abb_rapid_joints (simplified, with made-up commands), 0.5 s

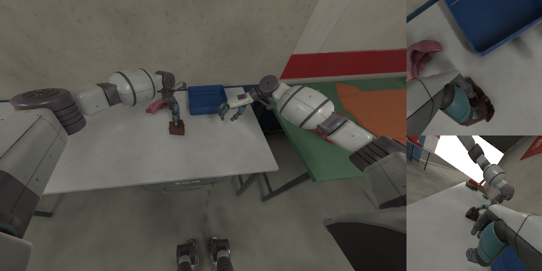R joints 60 51 -50 92 108 -63 -64, 667 -198 921, 2 25 -97, 10 96 25, 37, tips 22 29 153, 30 86 155, 6 87 154. L joints 91 25 -95 66 92 -85 43, 708 100 858, -78 -4 -62, -62 -3 78, 5, tips 22 -40 154, 30 -66 155, 7 -66 155. Torso joints 522. Base. Head -6 54. Camera 157 -7 1486, 58 -6 -81, -10 -100 0
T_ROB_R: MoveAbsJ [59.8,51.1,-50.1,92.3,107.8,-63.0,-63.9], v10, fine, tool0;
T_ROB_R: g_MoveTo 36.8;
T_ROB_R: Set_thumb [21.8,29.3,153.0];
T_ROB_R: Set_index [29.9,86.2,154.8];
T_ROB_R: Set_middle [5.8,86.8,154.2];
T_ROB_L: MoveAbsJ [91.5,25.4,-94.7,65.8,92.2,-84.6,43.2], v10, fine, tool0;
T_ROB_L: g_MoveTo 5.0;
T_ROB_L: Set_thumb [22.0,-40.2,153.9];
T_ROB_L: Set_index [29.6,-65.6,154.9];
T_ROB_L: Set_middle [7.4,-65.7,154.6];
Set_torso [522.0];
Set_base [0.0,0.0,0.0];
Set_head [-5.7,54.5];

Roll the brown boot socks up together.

T_ROB_R: MoveAbsJ [59.8,51.1,-50.1,92.4,107.8,-62.9,-63.9], v10, fine, tool0;
T_ROB_R: g_MoveTo 37.0;
T_ROB_R: Set_thumb [21.8,29.4,153.0];
T_ROB_R: Set_index [29.9,86.6,154.8];
T_ROB_L: MoveAbsJ [90.1,20.5,-94.0,54.4,95.7,-89.5,37.8], v100, fine, tool0;
T_ROB_L: g_MoveTo 0.4;
T_ROB_L: Set_thumb [26.0,-81.3,136.5];
T_ROB_L: Set_index [28.6,-40.2,142.2];
T_ROB_L: Set_middle [7.2,-52.8,147.8];
Set_base [0.0,-0.1,0.0];
Set_head [-5.6,54.4];
